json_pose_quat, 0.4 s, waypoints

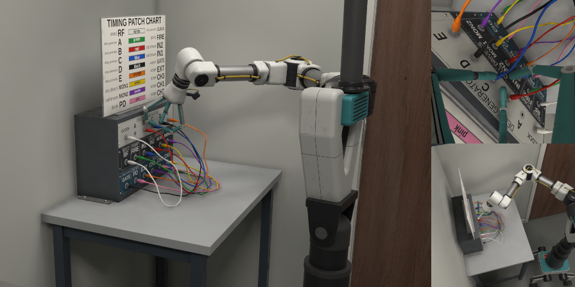R 728 -229 194, 50 -3 -87, -43 86 -28, 27, tips 0 -20 168, 17 10 168, -17 10 168. Base. Camera -414 1269 656, 50 -83 -26, -85 -52 2
{"arm": {"position": [0.728, -0.229, 0.194], "rotation": [0.245, -0.252, 0.932, -0.084], "gripper": 0.027, "thumb": [0.000, -0.020, 0.168], "index": [0.017, 0.010, 0.168], "middle": [-0.017, 0.010, 0.168]}, "base": [0.000, 0.000, 0.000]}

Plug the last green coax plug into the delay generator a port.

{"arm": {"position": [0.675, -0.246, 0.232], "rotation": [0.168, -0.158, 0.972, -0.036], "gripper": 0.024, "thumb": [0.000, -0.018, 0.168], "index": [0.016, 0.009, 0.168], "middle": [-0.016, 0.009, 0.168]}}
